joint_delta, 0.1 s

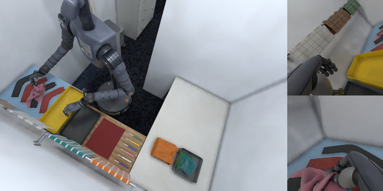R joints 8 25 -10 60 -12 -12 106, 593 -399 838, 63 39 -67, 53 -85 0, 0, tips 13 41 125, 22 51 126, 3 50 126, -12 47 122, -27 49 109. L joints -8 25 -20 120 5 -38 7, 489 141 1013, 49 -7 -87, -78 41 -47, 46, tips 15 -16 124, 21 -78 125, 4 -77 125, -13 -78 121, -28 -80 109. Torso joints 891. Base. Camera 374 665 2085, -35 -17 -92, -67 73 12

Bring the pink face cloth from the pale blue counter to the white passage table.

R494521481546529451491500t508546470i496472485m503484491r500500500l500500500 L500500500500501500500499t500500500i500500500m500500500r500500500l500500500 B500500500
